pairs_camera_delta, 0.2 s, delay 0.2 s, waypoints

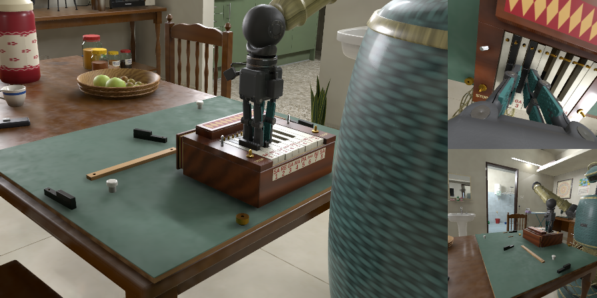R 73 -32 1119, -3 93 37, 69 -24 68, 16. Base. Camera 508, 3 -93 -36

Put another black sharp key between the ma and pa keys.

position x=+0 y=-9 z=-4 rotation rx=-0.2 ry=+0.1 rz=-0.4 | base forward=+0 left=+0 turn_left=+0.0
